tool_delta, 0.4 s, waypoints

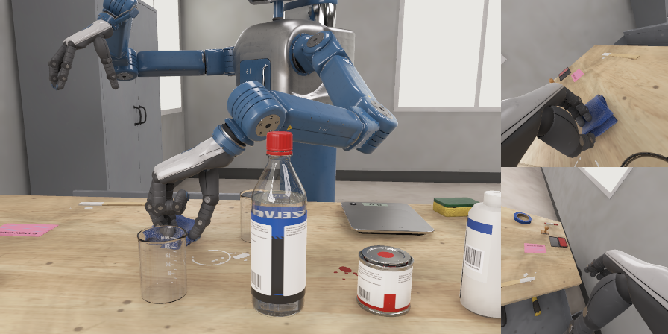R -489 -26 1257, 0 100 0, -77 0 -64, 136, tips 21 -15 175, 30 148 177, 6 149 178, -18 150 173, -40 147 146. L -134 263 768, -11 99 2, 98 11 -19, 26, tips 21 -41 176, 34 -89 178, 8 -88 178, -15 -57 94, -30 -56 84. Camera 1199, 0 18 98, 100 0 0

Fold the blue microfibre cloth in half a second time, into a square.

R500500500500500500500 L500501500500500500483t500492501i500510500m500510500r501500500l500500500
